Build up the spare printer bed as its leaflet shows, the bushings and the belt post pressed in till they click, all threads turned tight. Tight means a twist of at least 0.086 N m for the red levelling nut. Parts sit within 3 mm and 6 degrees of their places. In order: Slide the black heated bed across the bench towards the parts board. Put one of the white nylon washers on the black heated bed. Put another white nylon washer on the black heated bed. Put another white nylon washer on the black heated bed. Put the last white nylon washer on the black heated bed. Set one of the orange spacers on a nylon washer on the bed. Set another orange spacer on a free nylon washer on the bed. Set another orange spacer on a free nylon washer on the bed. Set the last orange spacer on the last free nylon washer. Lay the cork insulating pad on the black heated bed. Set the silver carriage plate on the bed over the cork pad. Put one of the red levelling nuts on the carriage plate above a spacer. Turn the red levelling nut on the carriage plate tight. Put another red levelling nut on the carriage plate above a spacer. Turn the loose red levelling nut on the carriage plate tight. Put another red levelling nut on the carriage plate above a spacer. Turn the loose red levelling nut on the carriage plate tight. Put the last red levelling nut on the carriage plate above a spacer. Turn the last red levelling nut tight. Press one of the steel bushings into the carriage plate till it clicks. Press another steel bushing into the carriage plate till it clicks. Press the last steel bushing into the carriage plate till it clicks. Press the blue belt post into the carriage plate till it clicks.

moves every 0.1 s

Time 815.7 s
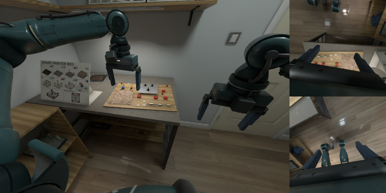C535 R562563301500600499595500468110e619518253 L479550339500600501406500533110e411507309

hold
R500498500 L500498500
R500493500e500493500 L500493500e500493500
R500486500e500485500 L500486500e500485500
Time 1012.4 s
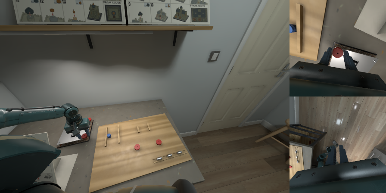C535 R632578249500600500566500425012e625542176 L406636336500600500409500458039e376543279

L500500500501448500500
L500500500500447500500
L500500500500448500500
L500500500500447500500
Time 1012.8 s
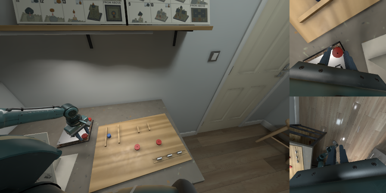C535 R632578249500600500566500425012e625542176 L406636336500600500464500407039e376543278

L500500500500454500485
L500500500500490500500
L500500500500529500500
L500500500500549500500
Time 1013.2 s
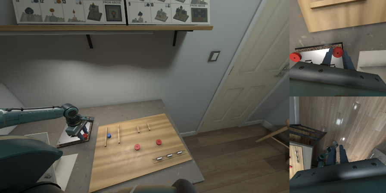C535 R632578249500600500566500425012e625542176 L406636336500600500482500402030e376543278

L500500500500553500500
L500500500500552500491
L500500500499553500500
L500500500499553500500
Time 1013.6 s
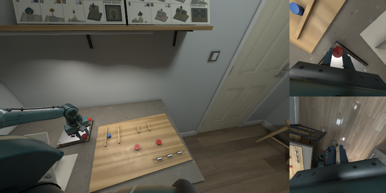C535 R632578249500600500566500425012e625542176 L406636336500600500418500443030e376543279

L500500500500552500500
L500500500500553500500
L500500500499553500500
L501500500499553500500
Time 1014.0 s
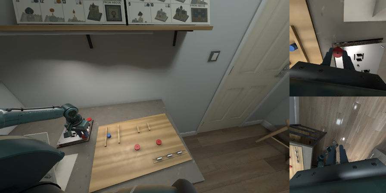C535 R632578249500600500566500425012e625542176 L406636336500600500401500516030e376543279

L501500500500553500500
L501500500499552499500
L501500500499553499500
L501500500500552500500
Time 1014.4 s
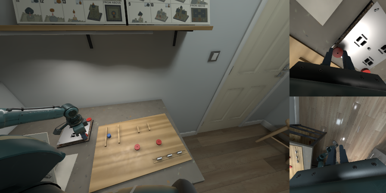C535 R632578249500600500566500425012e625542176 L406636336500600500441500581030e376543279

L500500499500553499500
L500500499499553499500
L500500500499553500500
L500500500499552500500
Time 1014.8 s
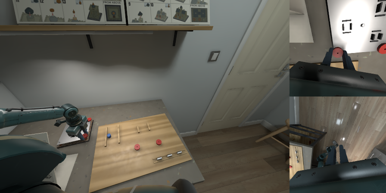C535 R632578249500600500566500425012e625542176 L406636336500600501505499600030e376542278

L500500499499552500500
L500500499499552500500
L500500499499553500500
L500500499499553500500
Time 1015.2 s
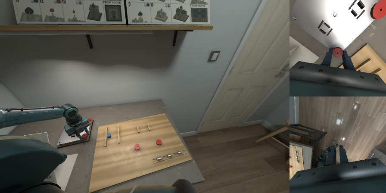C535 R632578249500600500566500425012e625542176 L406636336500600501579500561030e376542278

L500500499499552500500
L500500499499553500500
L500500499499549500500
L500500499499531500500
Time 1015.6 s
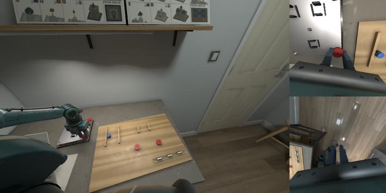C535 R632578249500600500566500425012e625542176 L406636336500600501600500490030e376542278

hold
hold
L500500499499500500500
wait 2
L500500500499479500510
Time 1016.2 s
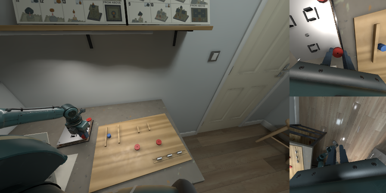C535 R632578249500600500566500425012e625542176 L406636336500600501598500480030e376542278

L500500500499457500500
L500500500499448500500
L500500500500448501500
L500500500500448501500
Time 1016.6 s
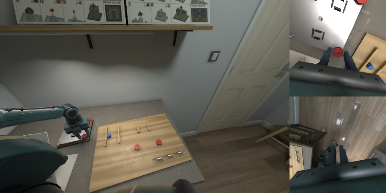C535 R632578249500600500566500425012e625542176 L406637336500600500588500547040e376543279

L501499500500447500500
L500500500500447500500
L500500500500448501500
L500500500500448501500
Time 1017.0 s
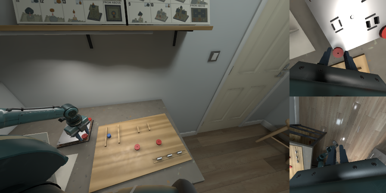C535 R632578249500600500566500425012e625542176 L406637335500600500531500595040e376543279

L500500500501448500500
L500500500501448500500
L500500500500447500500
L500500500500447500500
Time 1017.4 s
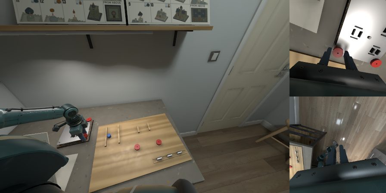C535 R632578249500600500566500425012e625542176 L406636336500600500456500590040e376542278

L500500500500448500500
L500499500500448500500
L500500500500447500500
L500500500500448501500
